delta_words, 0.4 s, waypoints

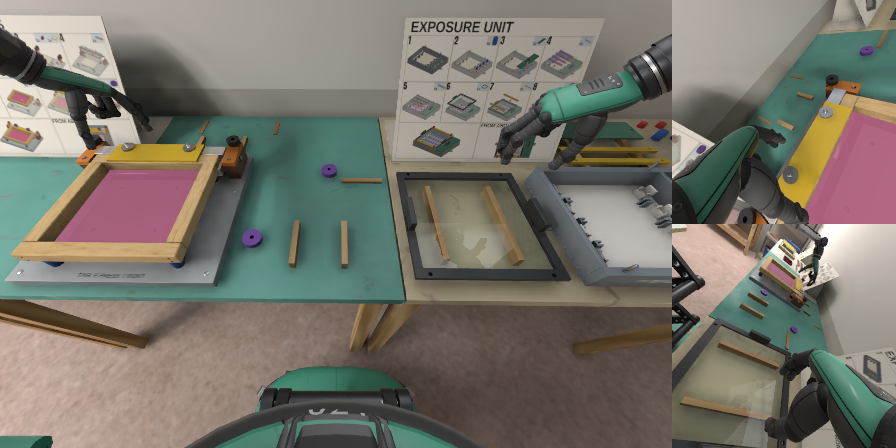R 338 283 337, 0 100 0, -96 0 26, 63, tips 15 8 124, 24 86 126, 6 86 126, -10 40 66, -21 39 59. L -471 324 466, 6 97 -24, -52 -18 -84, 96, tips 15 8 124, 24 -102 125, 6 -105 125, -10 -40 66, -21 -39 59. Base. Head 0 46. Camera 442, 0 82 57, 100 0 0

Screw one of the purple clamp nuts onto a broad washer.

R left 1 open 1t500500500i500500500m500500500r500500499l500500500 L right 30 up 10 near 20 tipaway 0 close 36t500481501i500519500m500520500r500500499l500500500 B500500500
